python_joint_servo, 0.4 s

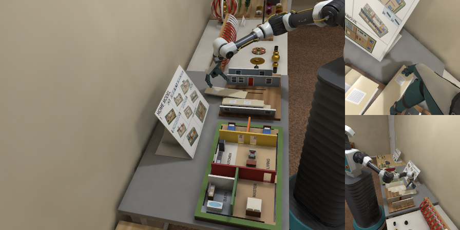R joints -10 65 80 60 -65 38, 311 -620 97, -29 31 -91, 64 -64 -42, 92, tips 15 -7 125, 23 100 125, 7 100 125, -10 40 66, -22 39 60. Torso joints 449. Base. Camera 1165 604 1078, -31 -72 -62, -87 48 -12
arm.servo_j([-0.177, 1.138, 1.392, 1.043, -1.143, 0.668])
arm.gripper.move(0.092)
arm.move_thumb(0.015, -0.007, 0.125)
arm.move_index(0.023, 0.100, 0.125)
arm.move_middle(0.007, 0.100, 0.125)
arm.move_ring(-0.010, 0.040, 0.066)
arm.move_little(-0.022, 0.039, 0.060)
torso.move(0.449)
base.move(0.000, 0.000, 0.000)

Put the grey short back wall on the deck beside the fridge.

arm.servo_j([-0.302, 1.175, 1.478, 0.929, -1.082, 1.113])
arm.move_middle(0.006, 0.100, 0.125)
arm.move_ring(-0.010, 0.041, 0.065)
arm.move_little(-0.021, 0.039, 0.060)
